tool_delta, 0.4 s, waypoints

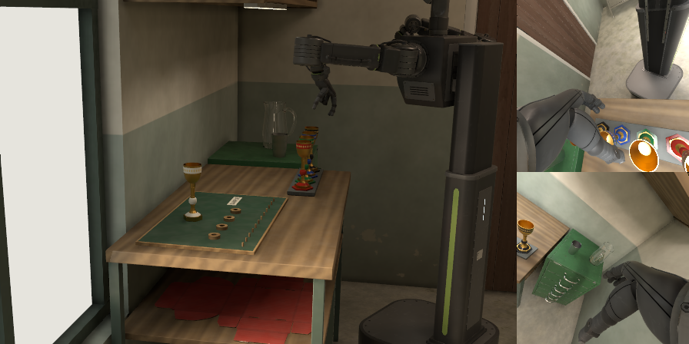R 548 210 2860, 0 100 0, -90 0 44, 81, tips 13 -10 103, 18 89 104, 3 90 105, -11 90 102, -24 88 86. L 246 348 2474, -29 94 -18, -79 -34 -51, 72, tips 13 3 105, 20 -82 106, 5 -81 105, -8 -34 56, -18 -33 50. Base. Camera 1394, 0 23 97, 100 -1 0

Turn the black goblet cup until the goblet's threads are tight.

R500500500t500500500 L477488505500515460496t500499500i500501500m500502500r499500500l500500500 B500500500
